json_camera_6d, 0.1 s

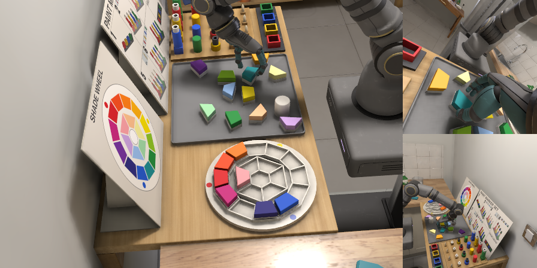R 127 -175 1256, 8 67 74, 87 32 -39, 40, tips 12 13 105, 18 66 106, 4 65 105. Base. Camera 865, -8 -67 -74
{"arm": {"position": [0.127, -0.175, 1.256], "rotation": [0.491, -0.670, 0.557, 0.867, 0.315, -0.385], "gripper": 0.040, "thumb": [0.012, 0.013, 0.105], "index": [0.018, 0.066, 0.106], "middle": [0.004, 0.065, 0.105]}, "base": [0.000, 0.000, 0.000]}

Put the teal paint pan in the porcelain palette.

{"arm": {"position": [0.128, -0.165, 1.268], "rotation": [0.491, -0.670, 0.557, 0.867, 0.315, -0.385], "gripper": 0.040, "thumb": [0.013, 0.012, 0.105], "index": [0.018, 0.066, 0.106], "middle": [0.004, 0.065, 0.105]}, "base": [0.000, 0.000, 0.000]}
